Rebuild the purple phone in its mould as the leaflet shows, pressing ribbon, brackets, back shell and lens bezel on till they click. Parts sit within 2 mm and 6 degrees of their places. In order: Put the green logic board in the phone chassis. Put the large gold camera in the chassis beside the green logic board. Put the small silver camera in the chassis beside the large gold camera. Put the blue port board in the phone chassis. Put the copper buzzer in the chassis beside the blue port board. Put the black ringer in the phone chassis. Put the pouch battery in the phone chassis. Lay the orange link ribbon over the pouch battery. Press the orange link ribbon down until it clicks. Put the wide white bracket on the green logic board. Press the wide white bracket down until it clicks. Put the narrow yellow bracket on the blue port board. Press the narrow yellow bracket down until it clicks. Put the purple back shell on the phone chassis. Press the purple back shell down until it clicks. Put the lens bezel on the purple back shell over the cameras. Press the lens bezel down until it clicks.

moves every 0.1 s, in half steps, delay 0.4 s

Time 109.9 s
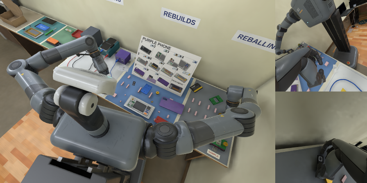C559 R651712322500600500518500402016t517524608i526570609m506544575r487540567e596622287 L444675384500600500440500580004t517468608i525440609m506456575r487460566e365625349

hold
R500500500t500505500i499496500
R500498500
Ri499496500
R500498500i499496500
Rt500497500i500499500
Rt501500499i500498499m500500498r500500498
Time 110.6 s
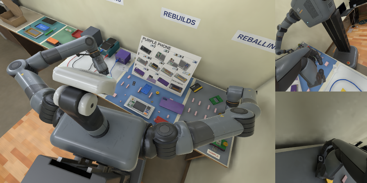C559 R651712322500600500518500402014t517525607i526568609m506544575r487540567e596622287 L444675384500600500440500580004t517468608i525440609m506456575r487460566e365625349

Rt501501499i500498499m500500497r500500497
Rt501503499i500497499
Rt500503499i500497499m500500497r500500497
Ri500496499m500500497r500500497
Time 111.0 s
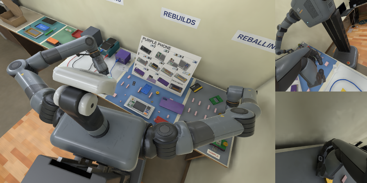C559 R651712322500600500518500402011t517527608i526565609m506544575r487540567e596622287 L444675384500600500440500580004t517468608i525440609m506456575r487460566e365625349

Rm500500497
Rt500503499m500500497r500500497
R500498500m500500497
R500492500
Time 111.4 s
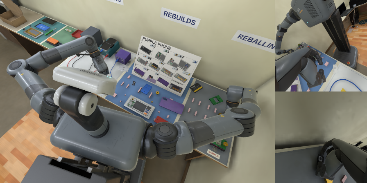C559 R651712322500600500518500402010t518527607i526564608m506544571r487540563e596622287 L444675384500600500440500580004t517468608i525440609m506456575r487460566e365625349

R500484500m500500497r500501498
R494472500500502500500t500504499m500501498
R486462502500508500500i500496498
R466452505500518500500r500501499
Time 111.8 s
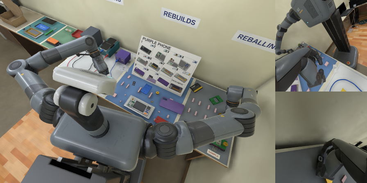C559 R651712322500600500518500402010t517527607i526564609m506544567r487540560e596622287 L444675384500600500440500580004t517468608i525440609m506456575r487460566e365625349

R444448508498530501500
R421452512500544500500
R403458515501554502500
R394464515499558502500
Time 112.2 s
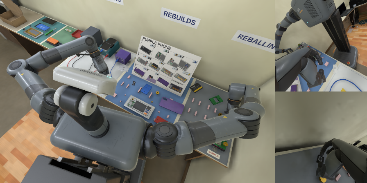C559 R649705322501600500514500401010t517527608i525564609m506545565r487541558e597618285 L444675384500600500440500580004t517468608i525440609m506456575r487460566e365625349

R392472516499560502500
R391480516499562502500
R391484516501562502500
R389488517501562502500e499486473
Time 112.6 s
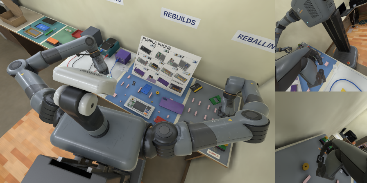C559 R631695325501600501480501402010t517527608i525564609m506545565r487542558e597613280 L444675384500600500440500580004t517468608i525440609m506456575r487460566e365625349

R387492517499564502500e498484476
R387494517499564502500
R389496517501564502500
R387500517501564502500
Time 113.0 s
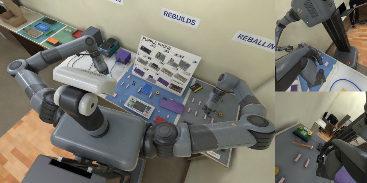C559 R607690329501600500439501420010t517527608i525564609m506545565r487542558e597611275 L444675384500600500440500580004t517468608i525440609m506456575r487460566e365625349

R387504517501564502500
R387506517501562502500
R389508517501562502500
R389510517502564501500
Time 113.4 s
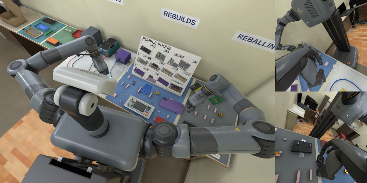C559 R583689332501600500410501457010t517527608i525564609m506545565r487542558e597608269 L444675384500600500440500580004t517468608i525440609m506456575r487460566e365625349

R389514517502564501500
R391520516500562500500
R393524518500560500500
R407526516502552501500
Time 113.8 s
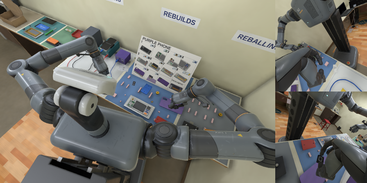C559 R559691336501600499400501501010t517527608i525564609m506545565r487542558e596606263 L444675384500600500440500580004t517468608i525440609m506456575r487460566e365625349

R421528512502544501500e503506545
R430532510502538501500e502498562
R446534508502530501500e500502562 L500500500
R462536506501522502500e497504559
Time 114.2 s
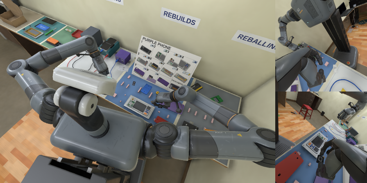C559 R536695339501600499411502545010t517527608i525564609m506545565r487542558e596607263 L444675384500600500440500580004t517468608i525440609m506456575r487460566e365625349

R478530502500512500500
R492518500
R498508501500502500500
hold
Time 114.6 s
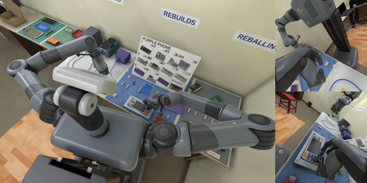C559 R523702341500600500425500566010t517527608i525564609m506545565r487542558e597608275 L444675384500600500440500580004t517468608i525440609m506456575r487460566e365625349

hold
hold
hold
R502506499500496500500
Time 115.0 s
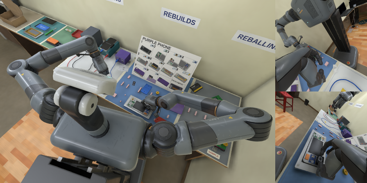C559 R521706342500600500427500569010t517527608i525564609m506545565r487542558e596609281 L444675384500600500440500580004t517468608i525440609m506456575r487460566e365625349

R504510501500492500500
R504512501500492500500
R504512499500494500500
R502508499
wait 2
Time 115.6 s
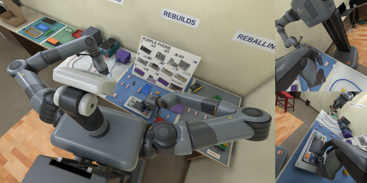C559 R521707342500600500425500567010t517527608i525564609m506545565r487542558e596609281 L444675384500600500440500580004t517468608i525440609m506456575r487460566e365625349

hold
Rt502504498i500496499
hold
hold
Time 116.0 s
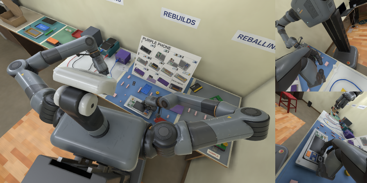C559 R521709342500600500424500564010t517527608i525564609m506545565r487542558e596610282 L444675384500600500440500580004t517468608i525440609m506456575r487460566e365625349

Rt500502499i500498499
R500498500t499500500i500500499
Rt499499500i500501500
Rt499498500i500502500
Rt500497500i500503500m500500501r500500501
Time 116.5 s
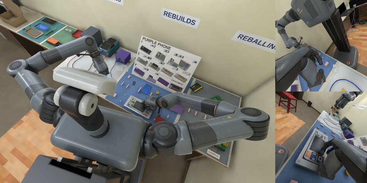C559 R521709342500600500424500564010t518528607i525564609m506545565r487542558e596610282 L444675384500600500440500580004t517468608i525440609m506456575r487460566e365625349

Rt500498500m500499505r500499505
Rm500500506
Rm500500506r500499506
Rm500500505r500499505
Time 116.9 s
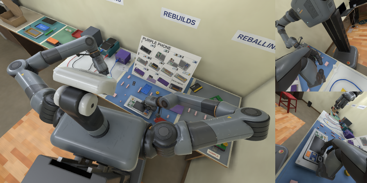C559 R521708342500600500424500565011t517527607i526565609m506545565r487542558e596610282 L444675384500600500440500580004t517468608i525440609m506456575r487460566e365625349

hold
R500498500t500497500i500503500
R500490500t501492500i501509500m500500501
R501478498t500487505i501514505m500500501
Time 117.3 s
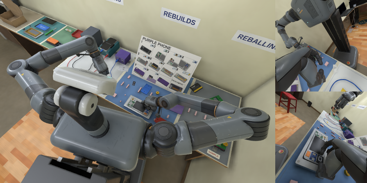C559 R521708342500600500424500565014t517525607i526567609m506544571r487541563e596610282 L444675384500600500440500580004t517468608i525440609m506456575r487460566e365625349

R516466481t500488506i501512506
R537460466500502500500
R561456465501504502500
R580456473501506502500
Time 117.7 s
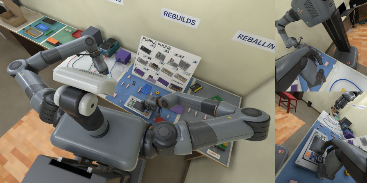C559 R521708342500600500424500565019t517522607i526570609m506544574r487540566e596610281 L444675384500600500440500580004t517468608i525440609m506456575r487460566e365625349

R592462486500510500500
R599470501500510500500
R602478513500512500500
R603482521500512500500
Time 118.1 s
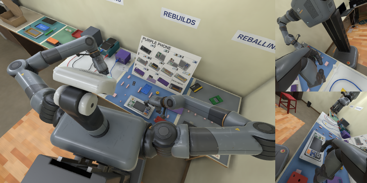C559 R529699337500600500425500566036t517510613i527582615m506544575r487540566e596606264 L444675384500600500440500580004t517468608i525440609m506456575r487460566e365625349

R602486527500512500500
R599490532500512500500
R596494535499512498500
R597498539499512498500
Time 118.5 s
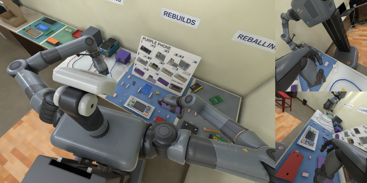C559 R550692336500600500430500571036t517510613i527582615m506544575r487540566e591602247 L444675384500600500440500580004t517468608i525440609m506456575r487460566e365625349

R596500543499514498500
R593504548499514498500
R590508553500512500500
R589510555500512500500e515512558
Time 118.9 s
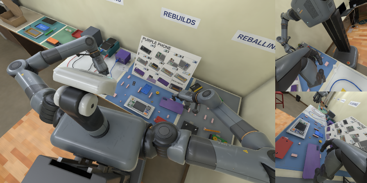C559 R572689342500600500437500577036t517510613i527582615m506544575r487540566e591602248 L444675384500600500440500580004t517468608i525440609m506456575r487460566e365625349

R584514559499514498500e513512565
R581518564501514498500
R574526570501512498500
R565532574499512498500
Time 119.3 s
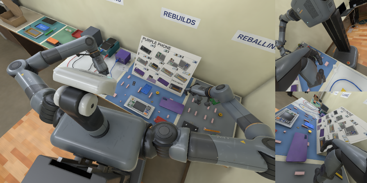C559 R592690353499600500444500583036t517510613i527582615m506544575r487540566e595605257 L444675384500600500440500580004t517468608i525440609m506456575r487460566e365625349

R550542580499510498500
R534546582501508498500
R513544567
R498536546501504498500
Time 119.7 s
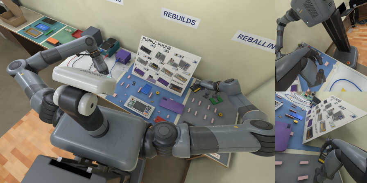C559 R610694367499600500452500588036t517510613i527582615m506544575r487540566e597609272 L444675384500600500440500580004t517468608i525440609m506456575r487460566e365625349

R493522527
R493512514
R498504507499500498500
hold
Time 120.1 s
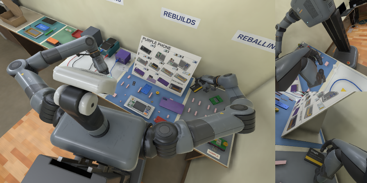C559 R618703383499600500457500591036t517510613i527582615m506544575r487540566e595620291 L444675384500600500440500580004t517468608i525440609m506456575r487460566e365625349

R498500501
hold
hold
R499508498
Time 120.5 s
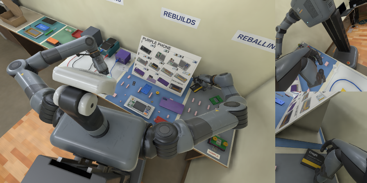C559 R616706387500600500459500591036t517510613i527582615m506544575r487540566e594623295 L444675384500600500440500580004t517468608i525440609m506456575r487460566e365625349

R497516497
R495518497
R498514499500498500500
R499510498
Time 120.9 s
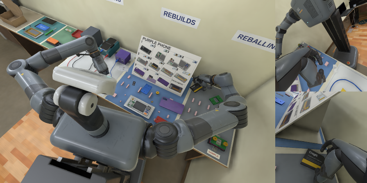C559 R616707387500600500459500591036t517510613i527582615m506544575r487540566e594623295 L444675384500600500440500580004t517468608i525440609m506456575r487460566e365625349

hold
R500502500
hold
Rt500501500
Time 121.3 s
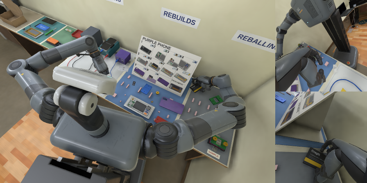C559 R616710387500600500458500591036t517510613i527582615m506544575r487540566e594625295 L444675384500600500440500580004t517468608i525440609m506456575r487460566e365625349

hold
Rt500503496i500497496
Rt501505495i500495495
Rt500505495
Rt500501500i500501500
Rt500502501i500497500m500500499
Rt500504501i499493500m500500497r500500497
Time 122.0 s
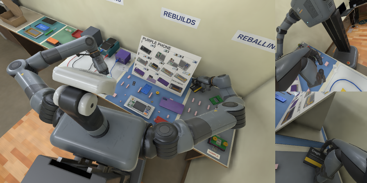C559 R616711387500600500458500591034t517512611i527580613m506544575r487540566e594625295 L444675384500600500440500580004t517468608i525440609m506456575r487460566e365625349

Rt500505499i499494498
Rm500500497r500500497
R500502500i500495498m500500497r500500497
R500502500t501506499m500500497r500500497
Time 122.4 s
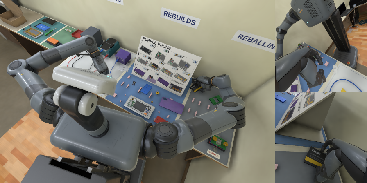C559 R616711387500600500458500591032t517514610i527580611m506544574r487540566e594625295 L444675384500600500440500580004t517468608i525440609m506456575r487460566e365625349

R500502500m500500497
Rm500500497r500500497
hold
Rm500500497r500501497
hold
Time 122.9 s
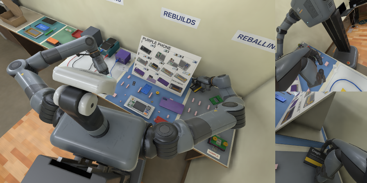C559 R616711387500600500458500591032t516513610i527580611m506544570r487540562e594626295 L444675384500600500440500580004t517468608i525440609m506456575r487460566e365625349

hold
R500494500m500501498r500501499
R499486498
R505476486500498500500
R507470471500492500500
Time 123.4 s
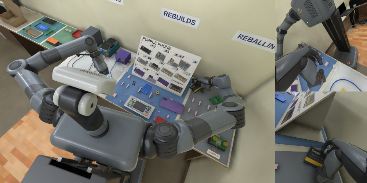C559 R616711387500600500458500591032t517513610i527580611m506544566r487541558e594626295 L444675384500600500440500580004t517468608i525440609m506456575r487460566e365625349

R501462456500476500500
R492456446501458502500
R481456443501442502500
R469462444500428500500e500478492
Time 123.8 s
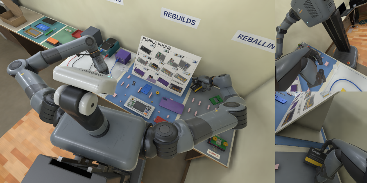C559 R616708386500600500457500590032t517513610i527580611m506545564r487542557e595624294 L444675384500600500440500580004t517468608i525440609m506456575r487460566e365625349

R460470449500424500500e498480507
R455476454499422502500e495486512
R454480458499422502500e496494516
R453482463498424501500
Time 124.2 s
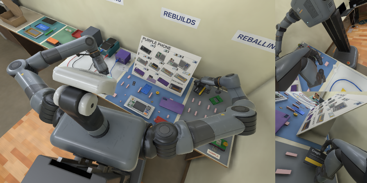C559 R615700375500600500433500574032t517513610i527580611m506545564r487542557e596619287 L444675384500600500440500580004t517468608i525440609m506456575r487460566e365625349

R451486463498422501500
R450488466498422501500
R448490468498422501500
R449490470498424501500
